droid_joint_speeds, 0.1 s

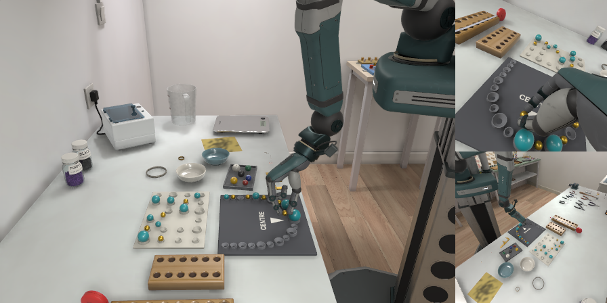R joints -46 61 132 -51 36, 312 305 50, -19 32 -93, 95 30 -9, 1, tips 15 35 125, 16 59 126, 7 44 68. Torso joints 769. Camera 172 1036 570, 33 -83 -44, -93 -36 -1

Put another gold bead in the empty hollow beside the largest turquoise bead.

[-0.10, 0.26, -0.08, -0.15, 0.13, 1.00, 0.000, 0.000, 0.000, 0.000, 0.000, 0.000, 0.000, 0.000, 0.000, 0.001]
